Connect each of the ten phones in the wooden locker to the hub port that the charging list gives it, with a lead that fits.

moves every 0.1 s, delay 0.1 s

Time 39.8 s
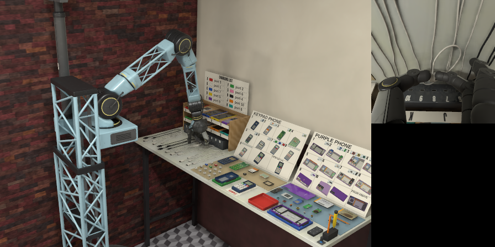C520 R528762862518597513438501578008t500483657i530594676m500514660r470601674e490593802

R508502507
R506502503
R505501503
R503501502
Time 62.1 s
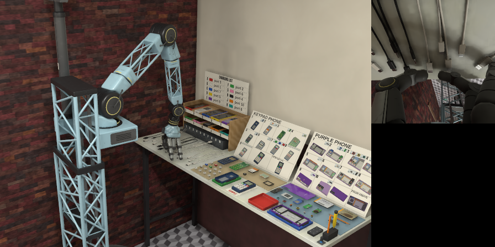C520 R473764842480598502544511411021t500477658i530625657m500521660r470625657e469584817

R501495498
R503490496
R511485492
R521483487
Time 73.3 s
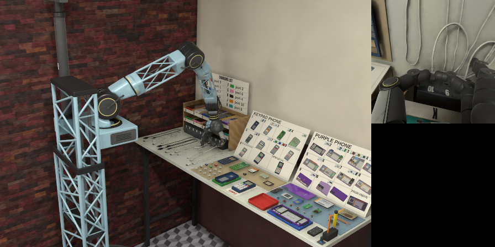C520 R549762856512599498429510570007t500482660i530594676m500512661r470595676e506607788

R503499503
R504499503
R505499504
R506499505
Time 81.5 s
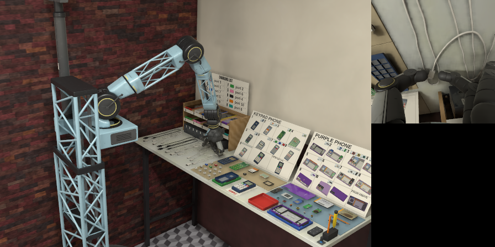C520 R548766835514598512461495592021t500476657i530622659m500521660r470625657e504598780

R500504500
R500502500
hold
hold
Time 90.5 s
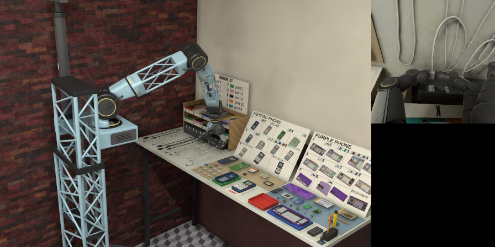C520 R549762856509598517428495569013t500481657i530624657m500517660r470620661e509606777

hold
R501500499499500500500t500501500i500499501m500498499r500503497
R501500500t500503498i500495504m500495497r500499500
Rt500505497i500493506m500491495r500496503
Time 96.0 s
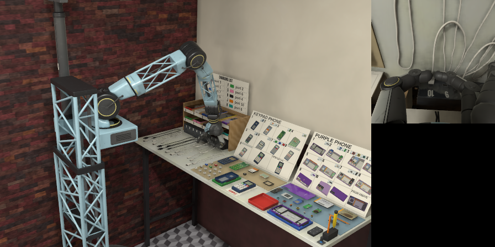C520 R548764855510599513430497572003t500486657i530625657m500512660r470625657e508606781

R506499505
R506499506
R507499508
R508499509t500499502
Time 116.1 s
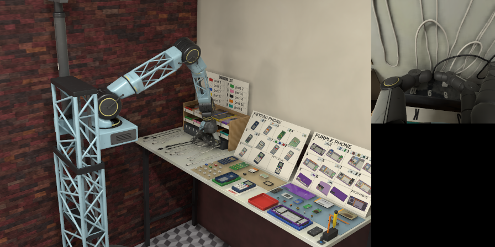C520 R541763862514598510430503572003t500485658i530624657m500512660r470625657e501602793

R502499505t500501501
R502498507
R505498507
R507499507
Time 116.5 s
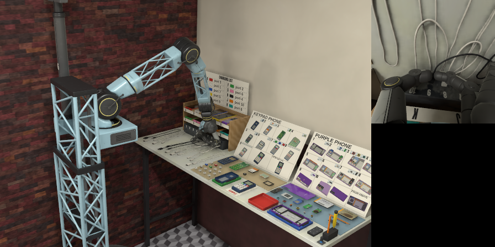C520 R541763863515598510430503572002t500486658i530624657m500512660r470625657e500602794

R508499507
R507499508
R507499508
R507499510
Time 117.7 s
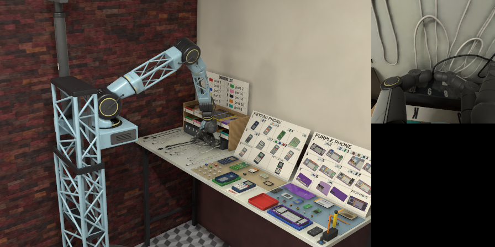C520 R542763863514599509431503572003t500486658i530624657m500512660r470625657e500603795

R501491500t500491500m500508500
R500483497501496499500t500489500m500508500
R498477491502491498500t500489500
R494475481504478495500t500497500
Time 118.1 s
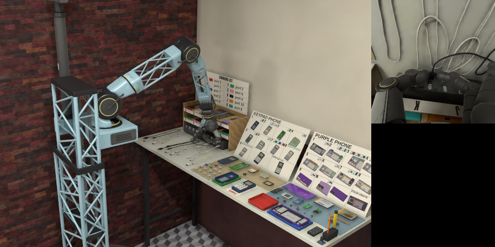C520 R542758862515598511427503568021t500476658i530624657m500520660r470625657e499598791

R490477473507464491500t500501500
R489483469508458489500
R488488470508462489500
R488493472507466489500
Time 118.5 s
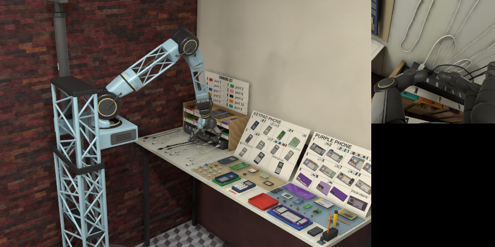C520 R538751853518595527405510531021t500476657i530624657m500521660r470625657e498589781

R486495473506468489500e473477518
R485495472504468488500e475483522
R487496469503469487500e482489515
R483499466500464487500e489492507
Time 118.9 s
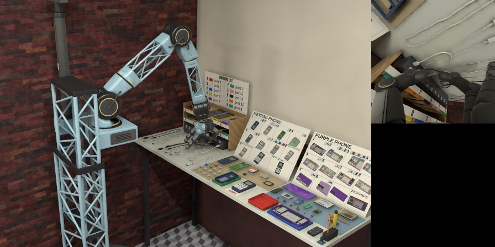C520 R532748841517588543405527483021t500476658i530624657m500521660r470625657e486578787

R478503462496458487500
R479505467492461491500e495496502
R484506479489472497500e490499516
R487508490487481501500e483502531
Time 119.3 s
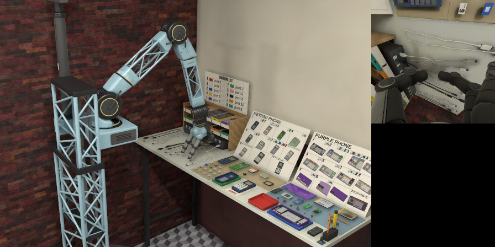C520 R524749828506590542430534438021t500477658i530624657m500521660r470625657e484577789

R489509494486484502500e481505537
R490510496486485504500e479510543
R491510501485487505500e477515548
R493511504486491505500e481516542
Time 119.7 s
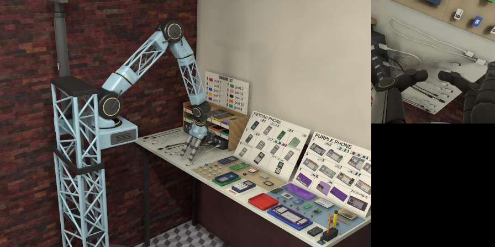C520 R519752826494597526444518419021t500477658i530624657m500521660r470625657e476580804

R494510505e490512525
R497507503497499501500
R498504502
R499502503
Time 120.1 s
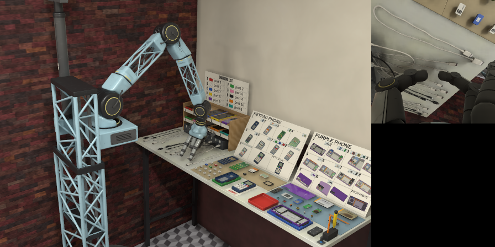C520 R518755827491598518447511416021t500477658i530624657m500521660r470625657e474583811

R499502502
hold
hold
hold
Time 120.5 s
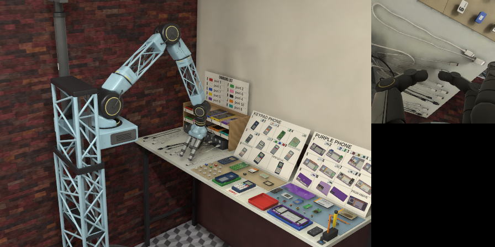C520 R517756828491598518447511416021t500477658i530624657m500521660r470625657e474584811

R501508497
R503517495
R504520495
R502515497
R501509499
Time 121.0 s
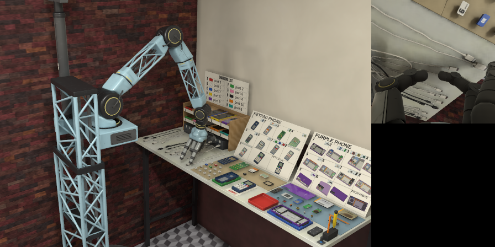C520 R518762826490598518447510416021t500477658i530624657m500521660r470625657e479588811

R500507500
R498504504
R495501508
R493499512
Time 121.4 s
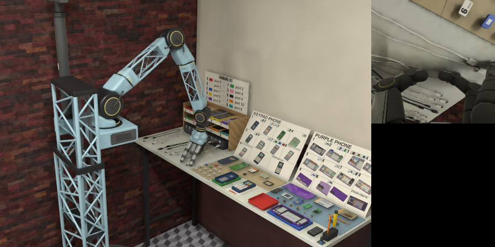C520 R518764827491598518447510416021t500477658i530624657m500521660r470625657e479590812

R492500514
R491500517
R489500519
R489500520
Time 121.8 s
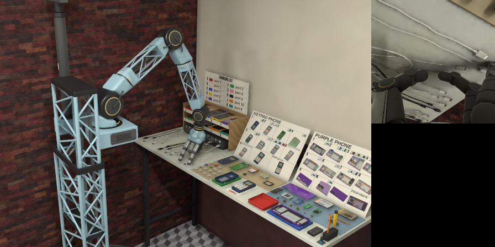C520 R515764832491598518447510416021t500477658i530624657m500521660r470625657e477590814

R489500520
R489500519
R489499519
R490500518
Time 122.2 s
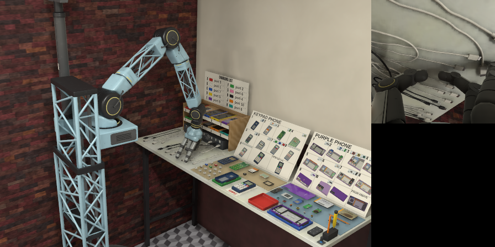C520 R510764841491598518447510416021t500477658i530625657m500521660r470625657e472590820

R491500516
R492500513
R494499510
R497500506
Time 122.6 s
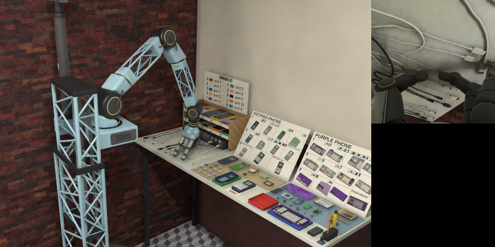C520 R507764847491598518447510416021t500477658i530625657m500521660r470625657e469590823

R499500503
hold
hold
hold
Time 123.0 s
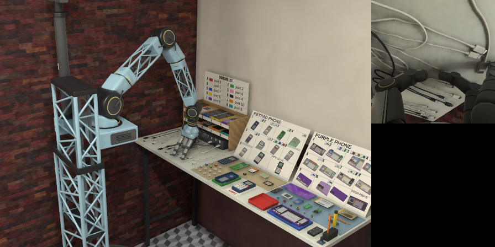C520 R507764848491598518447510416021t500477658i530625657m500521660r470625657e468590823

hold
R501495498
R501490495
R502484486
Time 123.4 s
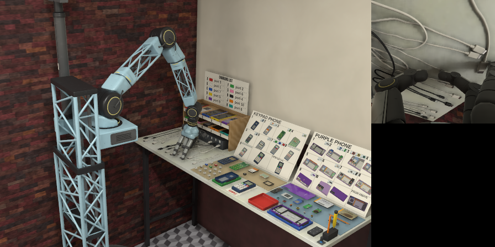C520 R507763848491598518447511416021t500477658i530625657m500521660r470625657e467589823

R501483475499499499500
R500484458496497495500
R498488447492494492500
R494496448488492494500e485490502
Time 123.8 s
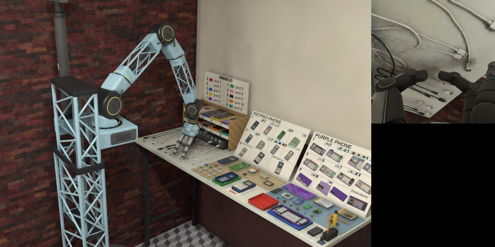C520 R507758839493598516448510415021t500477658i530625657m500521660r470625657e466583818

R491504457485491498500e477505523
R491509473488493507500e488516525
R492510487495497515500e508522514
R495510495500499515500
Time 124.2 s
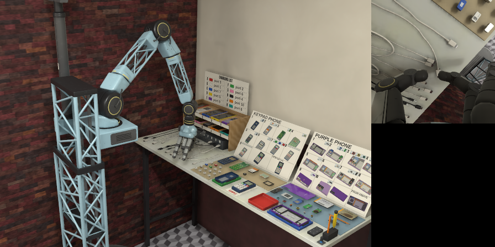C520 R504758821494600500459498409021t500477658i530625657m500521660r470625657e461582821

R496509499
R495506502
R496503502
R499502500
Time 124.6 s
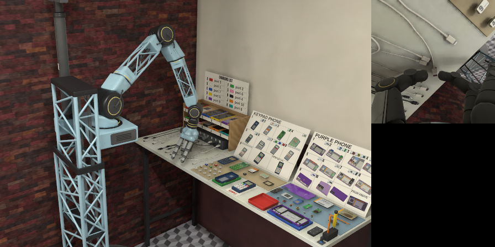C520 R501761821482598501460493409021t500477658i530625657m500521660r470625657e466588822

hold
hold
hold
R500500500
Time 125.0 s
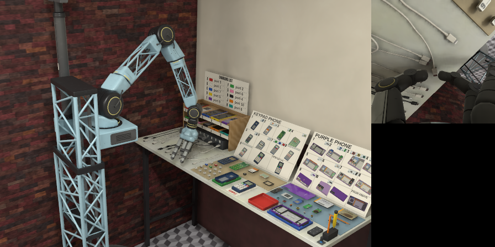C520 R501761821482598501460493409021t500477658i530625657m500521660r470625657e466588822

hold
hold
R498505499500495500500
R496509498499490500500
R495512498499487501500
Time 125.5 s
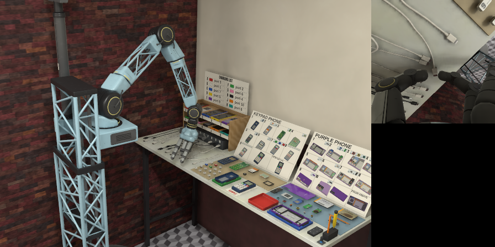C520 R500763820481598500464493407021t500477658i530625657m500521660r470625657e467589823

R496510499500488501500
R498508499500492500500
R500506499
R499505500
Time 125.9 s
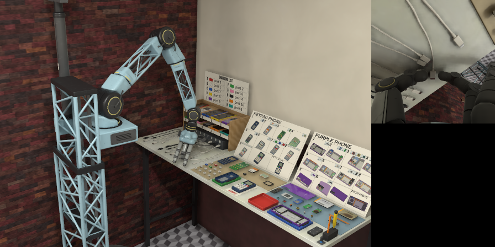C520 R499766820481598497477492403021t500477658i530625657m500521660r470625657e468592825

R500504500500500500500t500502500m500498500
Rt500505500m500495500
Rm500495500
Rt500504500m500495500
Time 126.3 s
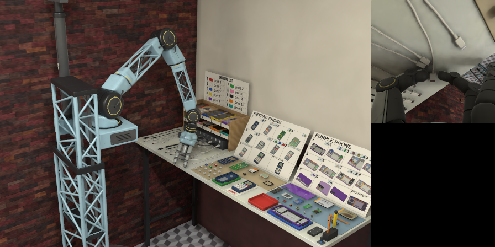C520 R499768820481598496477492403015t500479658i530625657m500518660r470625657e468592825

Rt500503500m500495500
Rt500503500m500495500
Rt500503500m500498500
Rt500501499i500499501m500496498r500499501
Rt500501498i500496504m500495497r500495504
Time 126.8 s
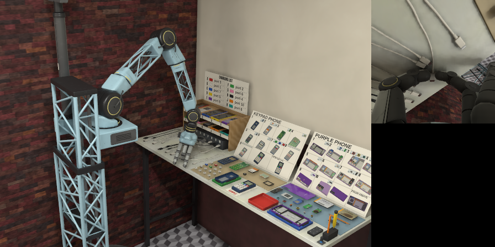C520 R499767820481598496477492403008t500482658i530624657m500514661r470625657e468592825

Rt500503498i500495505m500493497r500493506
Rm500494498r500493506
Rr500494505
Rt500504498i500498501m500493497r500494504
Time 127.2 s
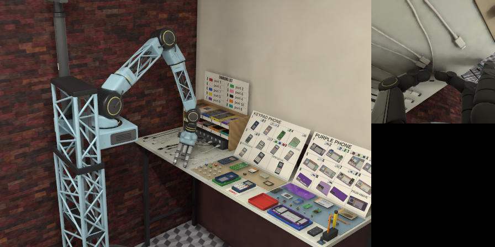C520 R499767820481598496477492403007t500482658i530618663m500513660r470617663e468592825

Rt500505498i500499501m500493496
Ri500499500m500492496r500495503
Rt500506497i500501499m500491495r500495503
Ri500500499m500490495r500495503
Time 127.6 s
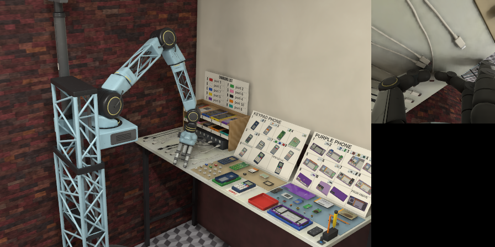C520 R499767820481598496477492403007t500482658i530612667m500513660r470610667e468592825

R499499498i500501499r500495503
R499497497t500507496m500489494r500496503
R499494496t500508496i500502499m500488493r500496503
R500487499502506501500m500487493r500496503
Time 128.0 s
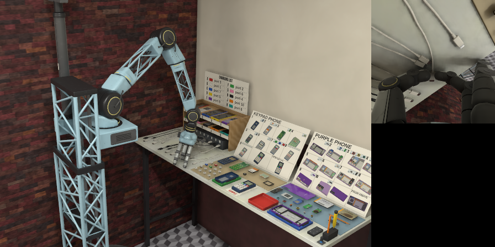C520 R499766819481598496477492403007t500482658i530609669m500513660r470605671e468591824

R502477505506516502500t500509495i500502499m500486492r500495502
R506471518508529503500
R509470534507541503500t500510495i500498501m500485492r500496502
R512476547504547503500t500510494i500498501m500484491r500496502
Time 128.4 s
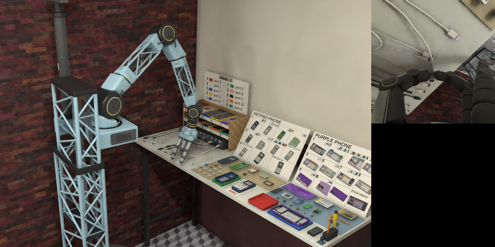C520 R500758823480598509452498413007t500482658i530610669m500513660r470600673e469585818

R513484550501546502500
R514491545498543502500i500502499r500496502
R515496542497541502500
R515500540497539502500
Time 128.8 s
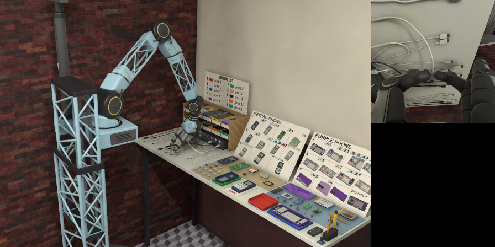C520 R507752844488597520407495464007t500482658i530606672m500513660r470596676e459584824

R515502538497537501500
R516505536497536501500
R517507535497535500500
R519510534498535500500
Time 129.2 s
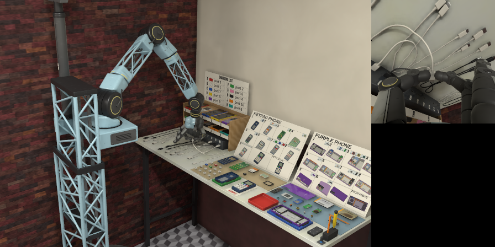C520 R514753859496598520401493515007t500482658i530607671m500513660r470595676e451591836

R522512533498534500500
R523515531499534501500
R523517529499531501500
R523518524500526500500
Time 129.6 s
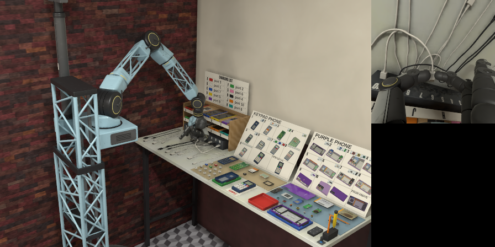C520 R522758870502598518416492554007t500482658i530607671m500513660r470595676e446601844

R518512516500516499500
R512505508
R506500504
R503500502
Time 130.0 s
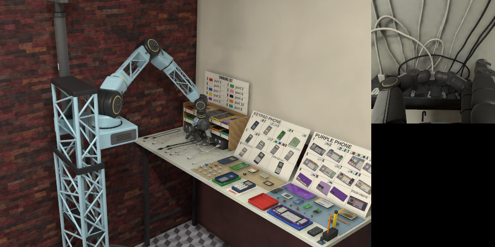C520 R529762876506598517428493569007t500482658i530607671m500513660r470595676e445611850

R502501501
R502500501
hold
hold
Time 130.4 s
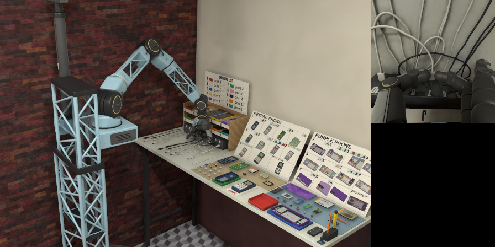C520 R529762877506598517428493569007t500482658i530607671m500513660r470595676e445611850

hold
R504498499499501500500
R507497500497501500500
R507498501
R504500502
